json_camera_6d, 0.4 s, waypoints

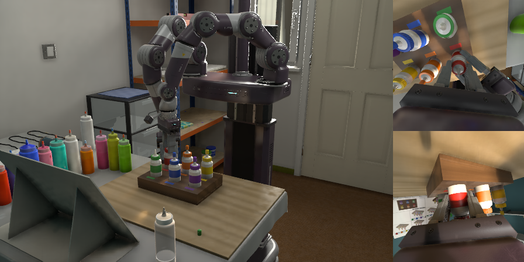R -106 111 1376, 9 77 -63, 99 -5 9, 41. L -106 67 1358, 1 95 30, -50 -25 83, 33. Base. Camera 597, -1 -95 -30
{"right": {"position": [-0.106, 0.111, 1.376], "rotation": [-0.040, 0.635, 0.772, 0.995, -0.047, 0.090], "gripper": 0.041}, "left": {"position": [-0.106, 0.067, 1.358], "rotation": [-0.865, 0.159, -0.476, -0.501, -0.251, 0.828], "gripper": 0.033}, "base": [0.000, 0.000, 0.000]}

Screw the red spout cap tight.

{"right": {"position": [-0.107, 0.111, 1.377], "rotation": [-0.043, 0.637, 0.770, 0.994, -0.047, 0.094], "gripper": 0.029}, "left": {"position": [-0.106, 0.068, 1.358], "rotation": [-0.870, 0.157, -0.467, -0.493, -0.250, 0.833], "gripper": 0.047}, "base": [0.000, -0.001, 0.001]}
